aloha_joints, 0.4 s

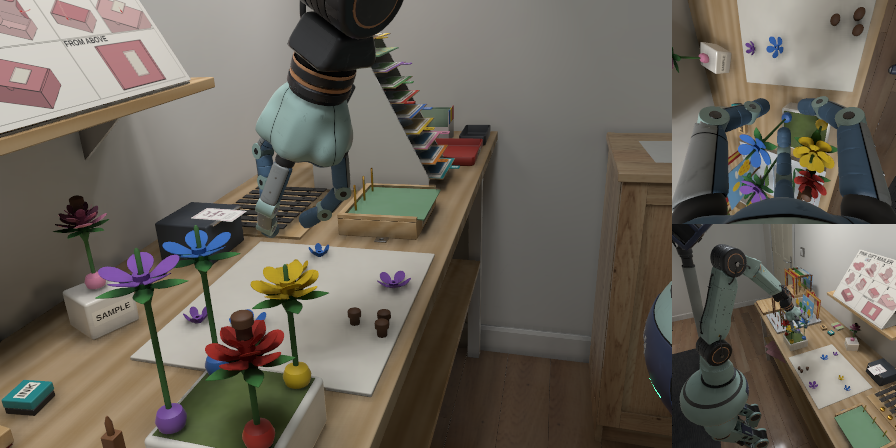R joints -25 12 119 -45 32 -88, 462 126 1021, 41 -17 -90, -76 48 -44, 37, tips 0 -27 146, 23 13 146, -23 13 146. Torso joints 284. Base. Camera 191 677 1236, 34 -87 -36, -94 -33 -7
[-0.433, 0.205, 2.072, -0.780, 0.557, -1.541, 0.26, 0.000, -0.027, 0.146, 0.023, 0.013, 0.146, -0.023, 0.013, 0.146, 0.284, 0.000, 0.000, 0.000]

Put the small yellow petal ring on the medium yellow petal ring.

[-0.272, 0.302, 1.976, -0.566, 0.567, -1.583, 0.29, 0.000, -0.029, 0.147, 0.025, 0.015, 0.147, -0.025, 0.014, 0.147, 0.284, 0.000, 0.000, 0.000]
